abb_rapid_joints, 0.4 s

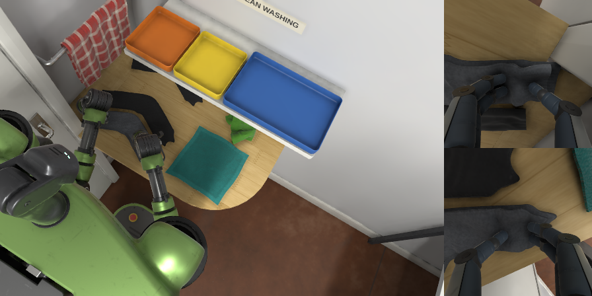R joints -48 3 110 10 -74 165, 374 129 21, 0 0 -100, -45 -89 0, 33, tips 0 -26 145, 12 24 146, -12 25 147. L joints 17 -6 120 -41 -104 -100, 392 391 21, 10 3 -99, -31 95 0, 36, tips 0 27 146, 12 -28 146, -12 -25 147. Torso joints 579. Base. Camera 67 -257 1284, 36 9 -93, 50 -86 11
T_ROB_R: MoveAbsJ [-47.8,3.0,109.7,9.9,-73.9,165.3], vmax, fine, tool0;
T_ROB_R: g_MoveTo 33.0;
T_ROB_R: Set_thumb [0.0,-25.8,145.3];
T_ROB_R: Set_index [11.5,24.1,146.4];
T_ROB_R: Set_middle [-11.5,24.6,146.5];
T_ROB_L: MoveAbsJ [17.1,-6.4,119.7,-41.3,-103.9,-100.5], vmax, fine, tool0;
T_ROB_L: g_MoveTo 35.7;
T_ROB_L: Set_thumb [0.0,26.5,145.6];
T_ROB_L: Set_index [11.5,-27.9,146.2];
T_ROB_L: Set_middle [-11.5,-24.6,146.6];
Set_torso [578.6];
Set_base [0.0,0.0,0.0];

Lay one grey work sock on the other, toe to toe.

T_ROB_R: MoveAbsJ [-47.6,2.2,110.6,10.0,-74.1,165.1], vmax, fine, tool0;
T_ROB_R: g_MoveTo 51.0;
T_ROB_R: Set_thumb [0.0,-37.1,145.3];
T_ROB_R: Set_index [11.5,31.9,146.4];
T_ROB_R: Set_middle [-11.5,32.2,146.6];
T_ROB_L: MoveAbsJ [18.2,-6.5,119.7,-41.1,-103.3,-101.2], vmax, fine, tool0;
T_ROB_L: g_MoveTo 55.6;
T_ROB_L: Set_thumb [0.0,37.6,144.6];
T_ROB_L: Set_index [11.5,-39.1,146.1];
T_ROB_L: Set_middle [-11.5,-32.1,146.6];
Set_base [-0.2,-0.1,0.0];
